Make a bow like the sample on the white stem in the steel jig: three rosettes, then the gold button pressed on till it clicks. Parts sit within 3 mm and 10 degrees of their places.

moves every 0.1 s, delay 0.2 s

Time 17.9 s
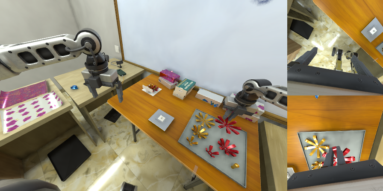C540 R613610334500600500587500450011e615541263 L463568331500600500597500475110e397525305

R446501513500504501500
R446500513500504500500
R446500513500504500500
R446500514500504500500
R446500514500504500500
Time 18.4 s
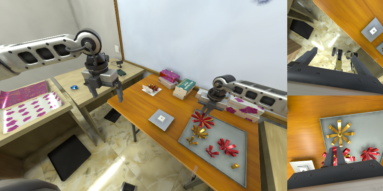C540 R581610342500600500582500443011e604542277 L463568331500600500597500475110e397525305

R445500513500504500500
R446500513501504500500
R448500513501504501500
R454501512500504501500
R462502509500503500500
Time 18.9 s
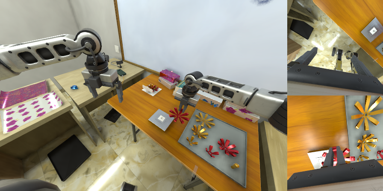C540 R553610350500600500578500437011e585544288 L463568331500600500597500475110e397525305

R474506506501502500500
R487509503
R496509502
R499504501500500500500
R500501500
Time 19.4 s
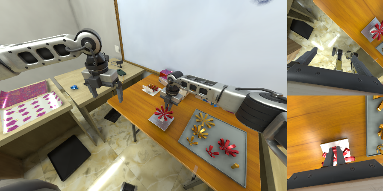C540 R538613353500600500575500434011e574545292 L463568331500600500597500475110e397525305

hold
hold
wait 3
R497503499
R495507498
R496509498
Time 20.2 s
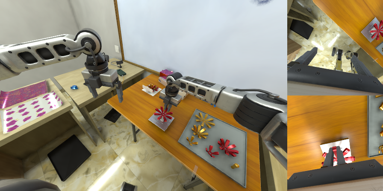C540 R538613353500600500575500434011e574546292 L463568331500600500597500475110e397525304

R499509499
R500509500
R500508500
R500508500500499500500
R500508500
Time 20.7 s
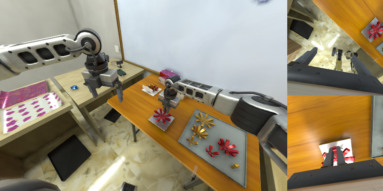C540 R537618353500600500575500434011e573548292 L463568331500600500597500475110e397525305

R500508500
R500507500
hold
hold
hold
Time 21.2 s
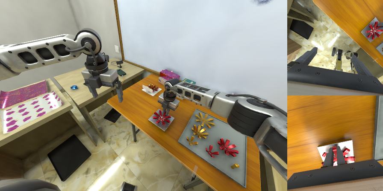C540 R537622353500600500576500434011e571550292 L463568331500600500597500475110e397525304

R500500500500500500510
R500500500500500500508
hold
hold
R500495500
R500486500
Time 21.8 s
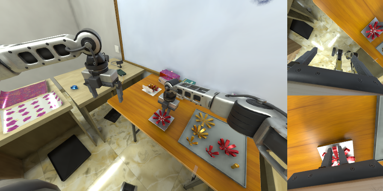C540 R537622353500600500576500434019e571550292 L463568331500600500597500475110e397525304

R504478498500503500500
R510475493500508500500
R518480489500512500500
R523491485500516500500
R526499483499518500500
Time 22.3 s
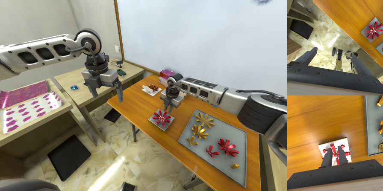C540 R541612350500600501569501427019e580545290 L463568331500600500597500475110e397525304

R527501482499519500500
R527501482500519500500
R527501482500519500500
R527501482499518500500
R527500483499518500500
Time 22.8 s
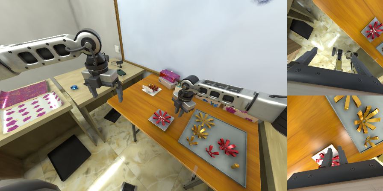C540 R555612341500600501540501408019e596545282 L463568331500600500597500475110e397525304

R527500483500519500500
R527501482500519500500
R527501482500519500500
R527501482499518500500
R527501483499518500500
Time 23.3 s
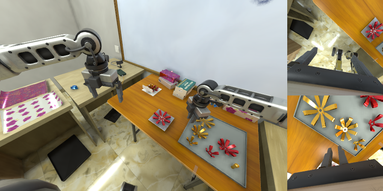C540 R569612331500600501506501400019e608544271 L463568331500600500597500475110e397525304

R527501483500519500500
R526500483500519500500
R525500483500517500500
R522502485500515500500
R519506488500513500500
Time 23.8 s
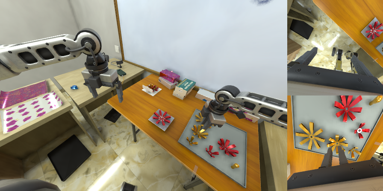C540 R583612322500600500472500404019e617543259 L463568331500600500597500475110e397525304

R513510492500509500500
R506511496
R502509499
hold
hold
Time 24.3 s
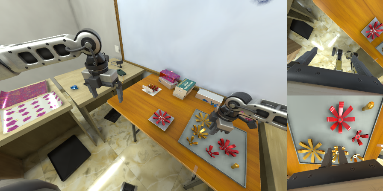C540 R589617318500600501459500409019e620545255 L463568331500600500597500475110e397525305

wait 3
R498506500
R497511500
R498514500
R499514500
R499512499
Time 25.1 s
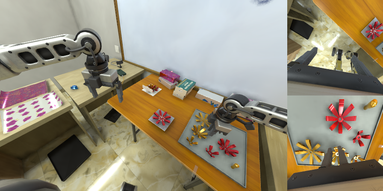C540 R588619318500600500460500409019e619546255 L463568331500600500597500475110e397525305

R500508500
R500504500
hold
hold
hold
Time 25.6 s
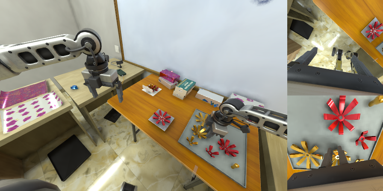C540 R588624318500600500460500409019e618548256 L463568331500600500597500475110e397525304

R500500500499500500489
hold
R500500500500500500500
hold
R500495500500500500497
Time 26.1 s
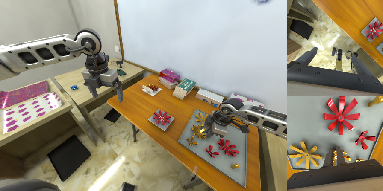C540 R588625318500600500460500408011e618548256 L463568331500600500597500475110e397525304

R500487500500500500504
R499477501
R497466501500501500500e504485499
R487465504500505500500e500485506
R472474509500511500500e492491517
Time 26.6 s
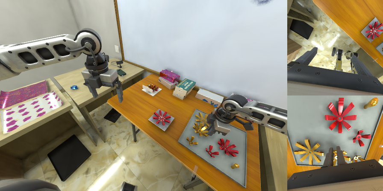C540 R587615318500600500459500409011e619544255 L463569331500600500597500475110e397525304

R460486513499514500500
R455494515500516500500
R453498515500517500500
R453500515500518500500
R453501515501518500500
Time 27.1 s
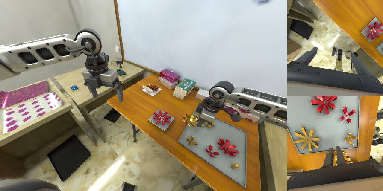C540 R570608324500600500440500420011e614543265 L463569331500600500597500475110e397525304

R453501515501517500500
R454500514500516501500
R457499513500516501500
R463501512500514500500
R471504510501511500500
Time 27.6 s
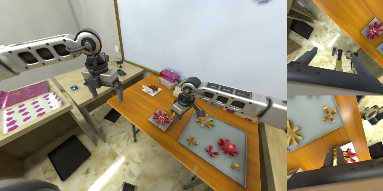C540 R545608332500600500418500443011e598546280 L463569331500600500597500475110e397525305

R481507506501507500500
R491509503
R496507501500501500500
R499504500
hold
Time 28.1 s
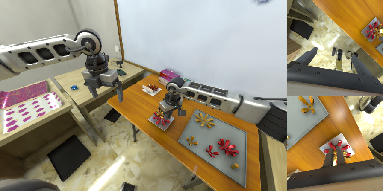C540 R534611336500600500411500455011e586548287 L463569331500600500597500475110e397525305

hold
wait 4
R500504500
R500509500
R500510500
R500509500500499500500
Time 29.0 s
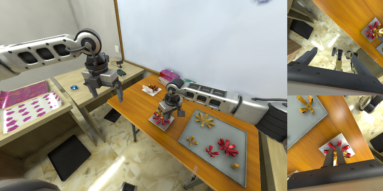C540 R534612336500600500410500456011e586549286 L463569331500600500597500475110e397525304

R500508500
R500508500
R500508500
R500507499
R500505500
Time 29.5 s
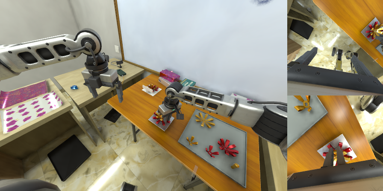C540 R534617336500600500411500455011e586551286 L463569331500600500597500475110e397525304

hold
hold
hold
R500500500500500500510
R500500500500500500509
hold
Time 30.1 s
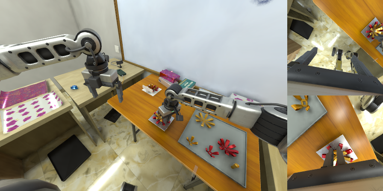C540 R534619336500600500411500455011e585552286 L463569331500600500597500475110e397525305

hold
R500495500
R500487500
R505479496500498500500
R514476489500495500500
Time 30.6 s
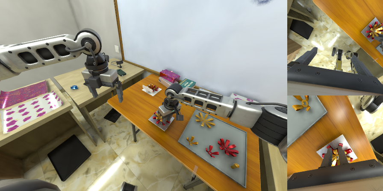C540 R534616336500600500411500455020e586551286 L463569331500600500597500475110e397525304

R526481481500490500500
R536492474500486500500
R541501470499484500500
R542504468499483500500
R542504468499483500500
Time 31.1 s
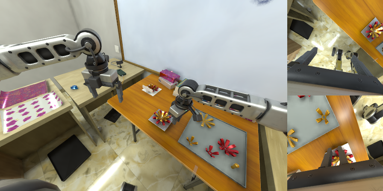C540 R548609325500600501421500438020e602546277 L463569331500600500597500475110e397525304

R542504468500483500500
R542504468500483500500
R542504468499483500500
R541503470499484500500e523488460
R539503471499484500500e520489459
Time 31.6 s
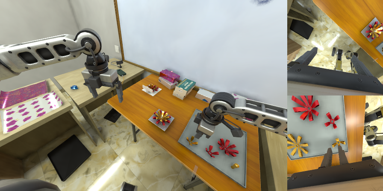C540 R568611309500600501442501418020e617545260 L463569331500600500597500475110e397525304

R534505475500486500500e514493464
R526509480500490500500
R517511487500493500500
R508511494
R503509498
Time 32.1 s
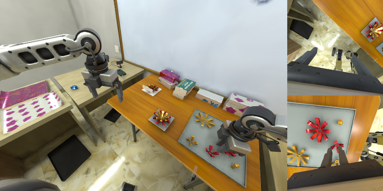C540 R586614296499600501463500407020e626540240 L463568331500600500597500475110e397525305

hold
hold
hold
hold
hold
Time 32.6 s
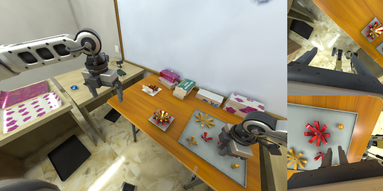C540 R587617295500600500465500406020e626541238 L463568331500600500597500475110e397525305

R500500509
R500501517
R499507514
R500514507
R500515502
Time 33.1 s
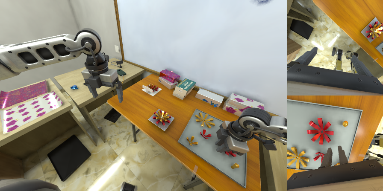C540 R587617299500600500465500406020e626542241 L463568331500600500597500475110e397525305

R500512500
R499507499
hold
hold
R501492501
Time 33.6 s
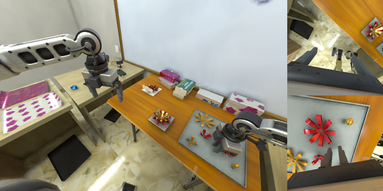C540 R587623300500600500465500406020e625544243 L463568331500600500597500475110e397525305

R501485500
R500484500
R500488499
hold
R500498500
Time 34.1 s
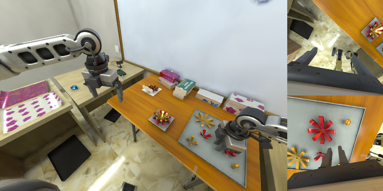C540 R587617300500600500465500406020e625542242 L463568331500600500597500475110e397525305

hold
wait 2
R501499508500499500500
R502497516500497500500
R503496525500496500500
R504496530500495499500
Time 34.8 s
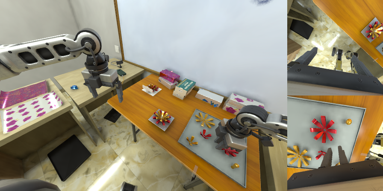C540 R587616302500600500466500406020e625542242 L463568331500600500597500475110e397525305

R504497529500495499500
R503499524500496500500
R502503515500497500500
R501506507
hold
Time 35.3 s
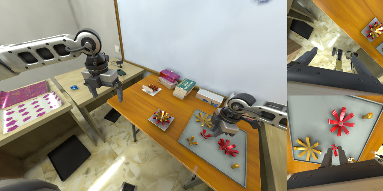C540 R589615316500600500474500403020e621543253 L463568331500600500597500475110e397525304

hold
hold
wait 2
R499508500
R499515500
R500517499
